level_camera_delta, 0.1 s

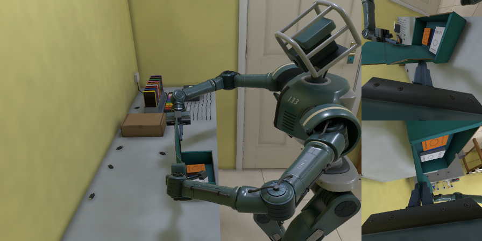R -58 702 1137, -1 57 -82, 100 0 -1, 7. L -54 724 905, 1 49 87, -2 87 -49, 0. Base. Camera 874, -3 48 88, 100 7 0

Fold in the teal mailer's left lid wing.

R498500500500502500498 L521493522500501500500 B500500500
